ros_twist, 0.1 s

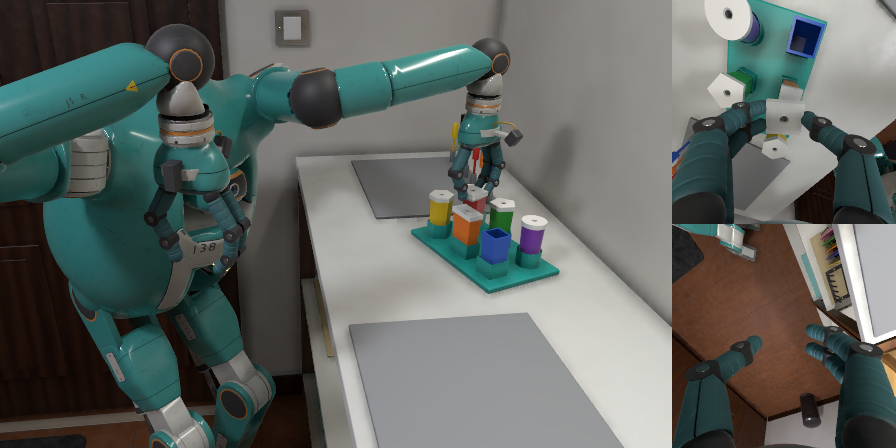R 401 -273 1068, 0 -1 -100, 95 31 0, 48, tips 0 -33 145, 12 32 147, -12 33 146. L 511 291 995, 0 0 -100, -30 -95 0, 35, tips 0 27 145, 12 -25 146, -12 -26 146. Base. Camera 922 -712 1434, -53 73 -44, 81 59 1

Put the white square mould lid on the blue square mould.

right_twist: {linear: {x: 0.000, y: 0.000, z: 0.000}, angular: {x: 0.00, y: 0.00, z: 0.00}}
right_gripper: {position: 0.048}
right_thumb: {thumb_x: 0.000, thumb_y: 0.000, thumb_z: 0.000}
right_index: {index_x: 0.000, index_y: 0.000, index_z: 0.000}
right_middle: {middle_x: 0.000, middle_y: 0.000, middle_z: 0.000}
left_twist: {linear: {x: 0.173, y: -0.117, z: 0.010}, angular: {x: 0.02, y: -0.08, z: -0.49}}
left_gripper: {position: 0.020}
left_thumb: {thumb_x: 0.000, thumb_y: 0.000, thumb_z: 0.000}
left_index: {index_x: 0.000, index_y: 0.000, index_z: 0.000}
left_middle: {middle_x: 0.000, middle_y: 0.000, middle_z: 0.000}
cmd_vel: {linear: {x: 0.000, y: 0.000}, angular: {z: 0.00}}
